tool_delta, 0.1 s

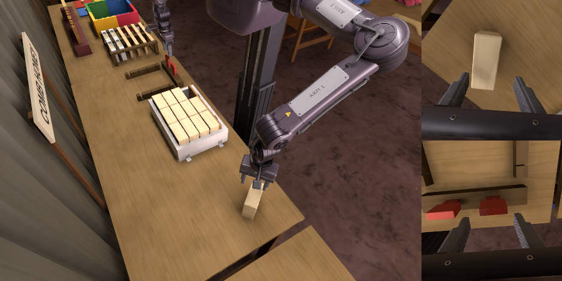R -240 766 1261, 0 100 0, -48 0 88, 64. L 155 745 408, 0 100 0, -94 0 35, 65. Base. Camera 908, 1 78 62, 100 -1 0

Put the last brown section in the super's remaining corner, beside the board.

R500500500500500500500 L506489519500500504500 B500500500
